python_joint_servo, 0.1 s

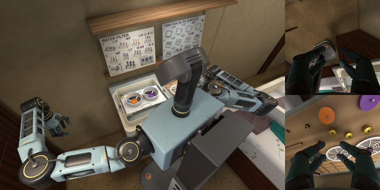R joints 106 140 -107 137 -113 77 121, 254 -508 84, 29 -18 -94, 53 85 0, 32, tips 18 -24 131, 19 24 131, -19 24 131, -19 -24 131. L joints 118 73 -115 83 -73 97 -21, 452 444 178, -9 -15 -98, 86 -50 0, 33, tips 18 25 131, 19 -25 131, -19 -25 131, -19 25 131. Torso joints 649. Base. Camera -133 283 828, 59 -37 -72, -58 -81 -6
right.servo_j([1.846, 2.448, -1.874, 2.396, -1.980, 1.342, 2.116])
right.gripper.move(0.032)
right.move_thumb(0.018, -0.024, 0.131)
right.move_index(0.019, 0.024, 0.131)
right.move_middle(-0.019, 0.024, 0.131)
right.move_ring(-0.019, -0.024, 0.131)
left.servo_j([2.061, 1.280, -2.007, 1.443, -1.276, 1.690, -0.375])
left.gripper.move(0.033)
left.move_thumb(0.018, 0.025, 0.131)
left.move_index(0.019, -0.025, 0.131)
left.move_middle(-0.019, -0.025, 0.131)
left.move_ring(-0.019, 0.025, 0.131)
torso.move(0.649)
base.move(0.000, 0.000, 0.000)

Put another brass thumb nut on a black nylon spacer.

right.servo_j([1.817, 2.448, -1.910, 2.390, -2.009, 1.285, 2.126])
